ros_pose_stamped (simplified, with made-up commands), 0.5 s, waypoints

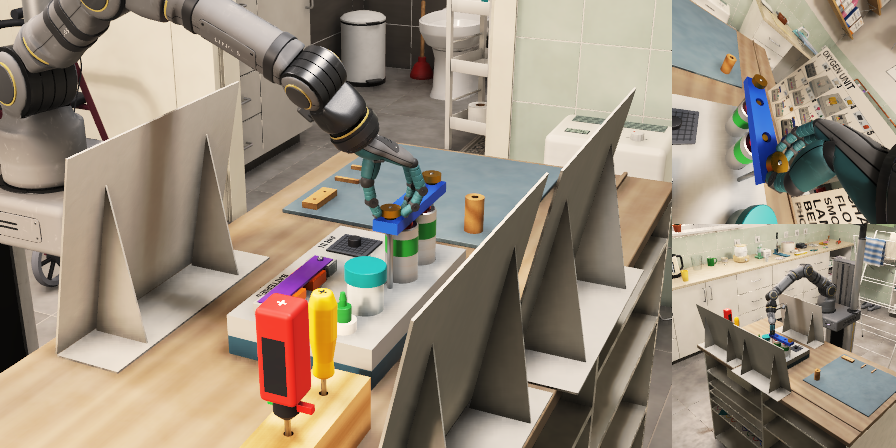R 627 29 178, -1 -1 -100, 75 67 -1, 26, tips 12 22 104, 20 62 105, 5 58 104. Base. Camera 1129 -1123 689, -42 82 -39, 89 45 -1
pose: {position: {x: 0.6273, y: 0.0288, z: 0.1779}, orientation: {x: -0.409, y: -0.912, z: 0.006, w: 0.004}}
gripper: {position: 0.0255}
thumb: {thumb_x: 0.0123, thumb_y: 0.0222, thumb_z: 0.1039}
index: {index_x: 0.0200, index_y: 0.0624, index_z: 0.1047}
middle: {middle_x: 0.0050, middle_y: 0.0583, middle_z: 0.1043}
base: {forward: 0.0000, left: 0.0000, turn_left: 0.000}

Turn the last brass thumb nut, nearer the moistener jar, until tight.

pose: {position: {x: 0.6254, y: 0.0291, z: 0.1769}, orientation: {x: -0.850, y: -0.527, z: 0.002, w: 0.004}}
gripper: {position: 0.0064}
thumb: {thumb_x: 0.0143, thumb_y: 0.0357, thumb_z: 0.1004}
index: {index_x: 0.0195, index_y: 0.0547, index_z: 0.1036}
middle: {middle_x: 0.0052, middle_y: 0.0504, middle_z: 0.1026}
base: {forward: 0.0000, left: -0.0001, turn_left: 0.000}
